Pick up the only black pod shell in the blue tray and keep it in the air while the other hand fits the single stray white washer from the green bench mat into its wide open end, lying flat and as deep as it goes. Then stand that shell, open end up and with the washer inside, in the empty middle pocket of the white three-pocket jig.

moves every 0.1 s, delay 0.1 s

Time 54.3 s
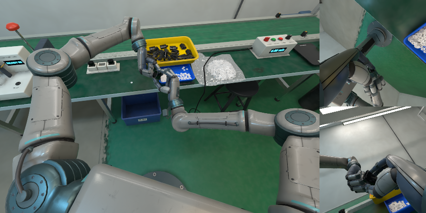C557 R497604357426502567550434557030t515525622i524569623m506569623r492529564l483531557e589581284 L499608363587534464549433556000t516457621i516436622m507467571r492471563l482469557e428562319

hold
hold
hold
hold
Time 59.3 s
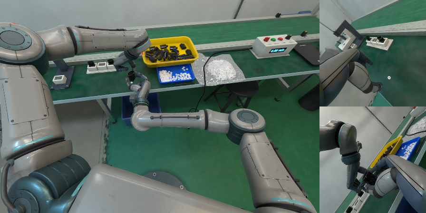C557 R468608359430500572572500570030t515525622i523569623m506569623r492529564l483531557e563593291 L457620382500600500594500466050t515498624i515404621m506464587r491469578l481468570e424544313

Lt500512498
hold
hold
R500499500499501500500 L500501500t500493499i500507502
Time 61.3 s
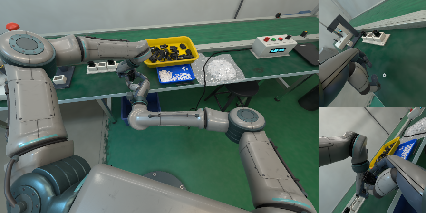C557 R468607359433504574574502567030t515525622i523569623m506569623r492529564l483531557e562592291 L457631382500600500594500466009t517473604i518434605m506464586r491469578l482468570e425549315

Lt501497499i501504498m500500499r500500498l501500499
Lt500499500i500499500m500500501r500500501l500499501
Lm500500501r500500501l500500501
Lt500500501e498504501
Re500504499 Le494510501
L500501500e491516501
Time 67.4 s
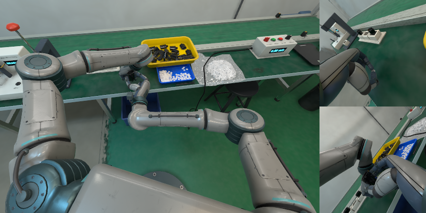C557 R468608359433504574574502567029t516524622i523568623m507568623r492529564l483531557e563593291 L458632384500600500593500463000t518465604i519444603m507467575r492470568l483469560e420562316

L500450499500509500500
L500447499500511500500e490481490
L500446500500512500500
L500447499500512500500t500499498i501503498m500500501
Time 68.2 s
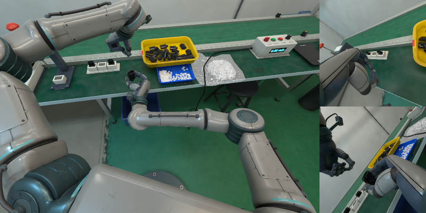C557 R468607359433504574574503567029t516524622i523568623m506568623r492529564l483531557e563593291 L460592378500600500576500435000t518464604i520444603m507467577r492470570l483470562e411545305

L512496458500507500500i500504498m500499500
L513501458499506500500t500499498m500500501
L510502469499504500500m500500501e492502494
L506502480t500497498
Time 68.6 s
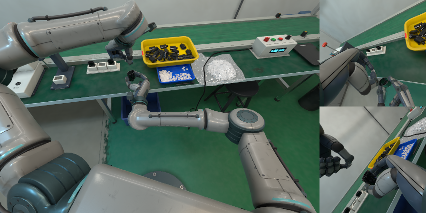C557 R468607359433504574574502567029t516524622i523568623m506568623r492529564l483531557e563593291 L465591361500600501570500428000t518464604i519444604m507467577r492470570l483470562e405544301

L502502490i501505497m500500499r500500498l501499500
Lm500500498r500500497l501499499
Rt501526491 Li501505497m500500497
Lt500499498i501503498m500500499
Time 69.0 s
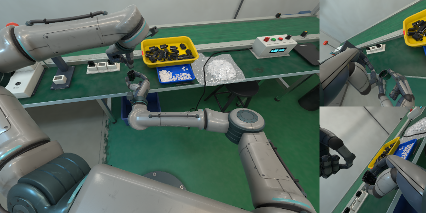C557 R468607359433504574574502567029t515524622i523568623m506569623r492529564l483531557e563593291 L465591358500600500570500428000t518464605i519444604m507467576r492470568l483469561e405545300

L501501501m500500501r499500500l500500502
L501503501m500500502
L501506501i501504498m500500502r499500501l500500503
L502510502500499500500
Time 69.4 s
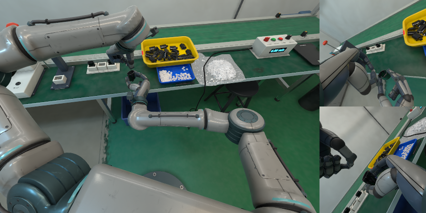C557 R468607359433504574574502567029t514524622i523568623m506569624r492529564l483531557e563593291 L466592359500600500570500428000t518464604i520444604m507467577r492470569l483469562e405545301

L504513503500498500500
R500500500 L504514504
L503514503500499500500
L501511501
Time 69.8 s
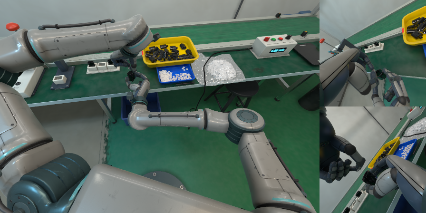C557 R468607359433504574574503567029t514524622i523568623m506569624r492529564l483531557e562593291 L467598360500600500571500430000t518464604i520444604m507467577r492470570l482469563e407546303

L500508500
L500505500
L500504500
hold
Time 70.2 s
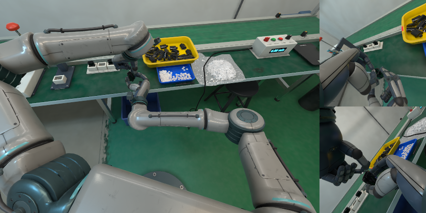C557 R468607359433504574574502567029t514524622i523568623m506569624r492529564l483531557e563593291 L467601360500600500571500430000t518464604i520444604m507467577r492470570l482469563e407547304

hold
hold
Lt500499499i500502499
Lt501500500i501500500r500500501l501500500
Lt500503501i500498501r500500501l500500501
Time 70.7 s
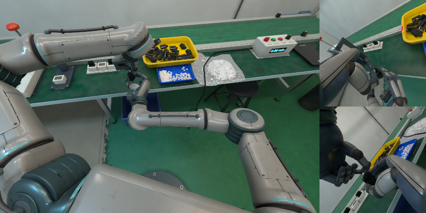C557 R468607359433504574574502567029t514524622i523568623m506569624r492529564l483531557e563593291 L467601360500600500572500430000t518464604i520444604m507467577r492470570l482469563e407548304

Lt500505502i500496501r500500499l499500500
Lt499507500i498490502m500499503r500500501l500500502
Lt500504500i498492501m500498506r500499503l501500504
Lt500501499i498495500m499498507l501500505
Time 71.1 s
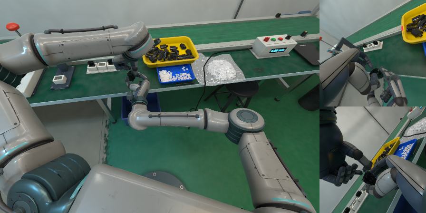C557 R468607359433504574574502567029t514524622i523568623m506569624r492529564l483531557e563593291 L467601360500600500572500430005t518471605i519436606m507466580r492470572l482469564e407547304

Lm499498506r500499503
Lr500499503
Lm500499502l500499502
Lr500500502l500499502
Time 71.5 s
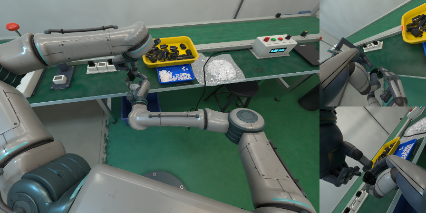C557 R468607359433504574574502567029t514524622i523568623m506569624r492529564l483531557e563593291 L467601360500600500572500430006t518470604i518435605m506464586r492469577l482469568e407548304

Ll500499502
Ll500499502
hold
L500497500
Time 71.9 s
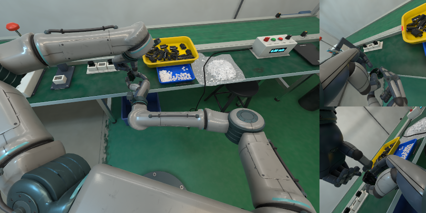C557 R468607359433504574574502567029t514524622i523568623m506569624r492529564l483531557e563593291 L467601360500600500572500430006t518470604i518435605m506464586r492469578l482468570e407548304

L500492500
L500487500m500500501
L500482500
L500481500
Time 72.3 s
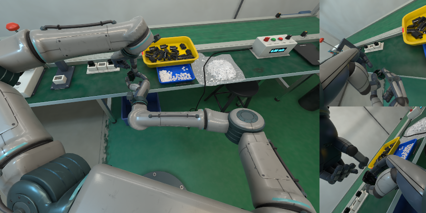C557 R468607359433504574574502567029t514524622i523568623m506569624r492529564l483531557e563593291 L467596360500600500572500430006t518470604i518435605m506464587r492469578l482468570e407545303

L500485499
L500490500
hold
hold
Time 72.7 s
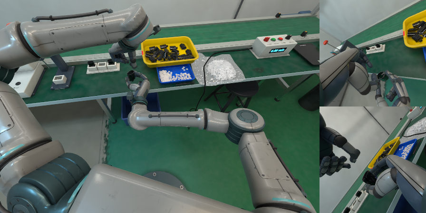C557 R468607359433504574574502567029t514524622i523568623m506569624r492529564l483531557e563593291 L467591360500600500572500430006t518470604i518435605m506464587r492469578l482468570e408543302

hold
Lt500501501i499499502
Lt501506506i498491509
Lt500520515i497477514
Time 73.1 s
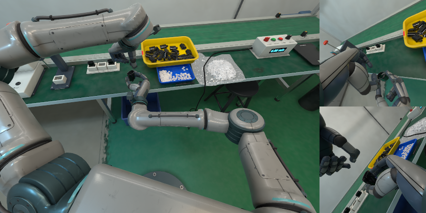C557 R468607359433504574574502567029t514524622i523568623m506569624r492529564l483531557e563593291 L467591360500600500572500430009t518471606i517432609m506464587r492469578l482468570e408543302

Lt499530516i497469511
Lt498530511i499474505
Rt504526491i499486497m499487496 Lt500521503i501486500
Lt500512500i501493498
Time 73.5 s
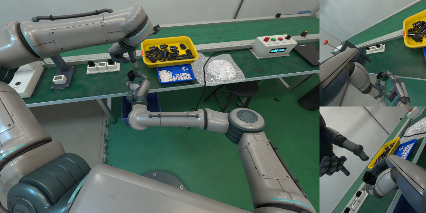C557 R468607359433504574574502567029t514524622i523568623m506569624r492529564l483531557e563593291 L467591360500600500572500430058t517505622i515400619m506464587r492469578l482468570e408543302

hold
Lt498502500
L502500499500499499500
L504499496500499497500t498500500
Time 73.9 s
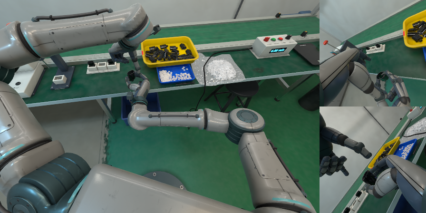C557 R468607359433504574574502567030t515524622i523569623m506569624r492529564l483531557e563593291 L468591360501600500572499431065t516510622i515397618m506464587r492469578l482468570e408543302

L507499492499499494500
L511498489497499490500
L514497487496499488500
L515498486497499487500e492513500
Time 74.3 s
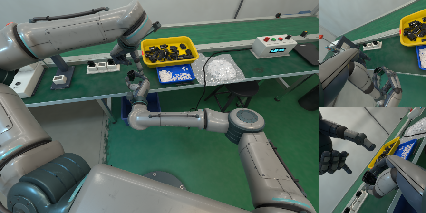C557 R468607359433504574574502567030t515524622i523569623m506569624r492529564l483531557e563593291 L473590355514599496572487432065t515510622i515396618m506464587r492469578l482468570e406545301

L513498487497499489500
L509499490498499492500
L505499495499500495500
Rt502526491
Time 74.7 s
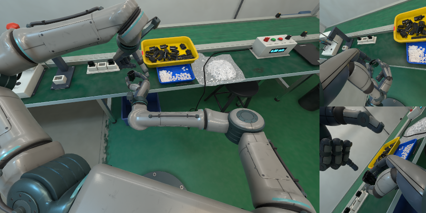C557 R468608359433504574574502567030t515524622i523569623m506569624r492529564l483531557e563593291 L478590351527596494571476433065t515510622i515396618m506464587r492469578l482468570e404549301

hold
hold
L500503500
L500507500
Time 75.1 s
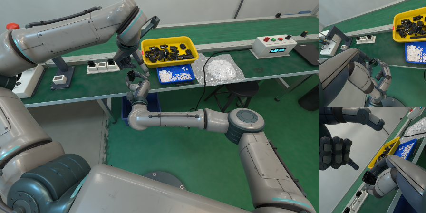C557 R468608359433504574574502567030t515524622i523569623m506569624r492529564l483531557e563593291 L477590351527596494570476433065t515510622i515396618m506464587r492469578l482468570e403549301

L499511500
L498513500501499499500
L498514500
L499513499
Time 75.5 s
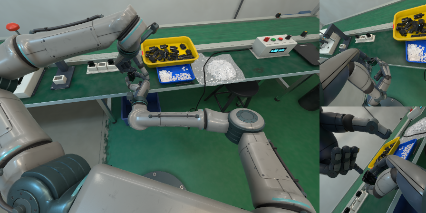C557 R468608359433504574574502567030t515524622i523569623m506569624r492529564l483531557e563593291 L477595351528596495571476434065t515510622i515396618m506464587r492469578l482468570e402552301

L500512500
L500511500
L499510500
L499510500
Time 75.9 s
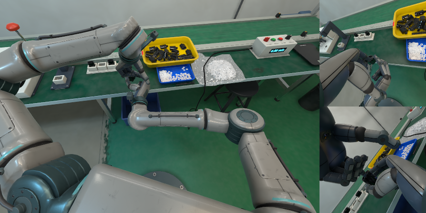C557 R468608359433504574574503567030t515524622i523569623m506569624r492529564l483531557e563593291 L477600351528596495571476434065t515510622i515396618m506464587r492469578l482468570e401554301

L500509500
L500508500
L500507500
L499506500
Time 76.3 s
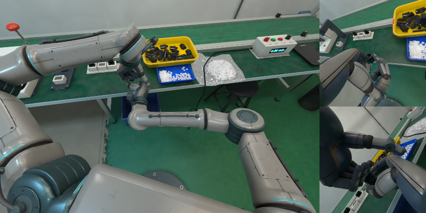C557 R468608359433504574574502567030t515524622i523569623m506569624r492529564l483531557e563593291 L477604351528596495571476434065t515510622i515396618m506464587r492469578l482468570e401555301

L499505500
L500506500
L500506500
L500506500
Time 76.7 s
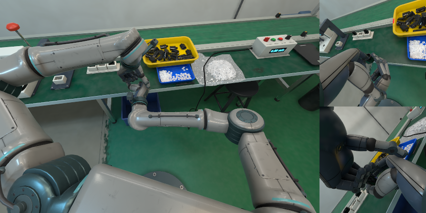C557 R468608359433505574574503567029t511524622i523568623m506569624r492529564l483531557e562593291 L477606351528596496571477433065t515510622i516397619m506464587r492469578l482468570e401556302

L500506499
Rt508526491m500486494
L499505499
hold
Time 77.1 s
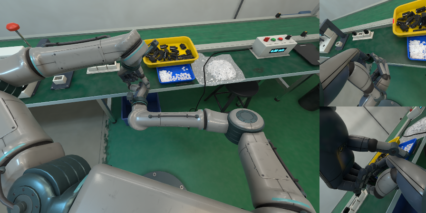C557 R468608359433505574574503567029t510524622i523568623m506570624r492529564l483531557e562593291 L477606351527596496571477433064t515510622i516397619m506464587r492469578l482468570e401556302

hold
Rt510526491
hold
hold
L500504499i500498499
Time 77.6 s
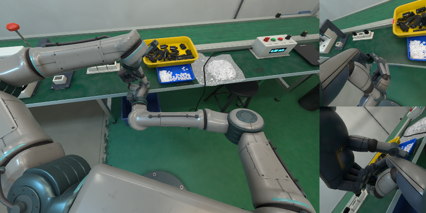C557 R468608359433505574574502567029t511524622i523568623m506569623r492529564l483531557e562593291 L476606351527596496571478433064t515510622i516397619m506464587r492469578l482468570e401556302

Rt511526491 L500502499
L500500500
L500498500
L500494499
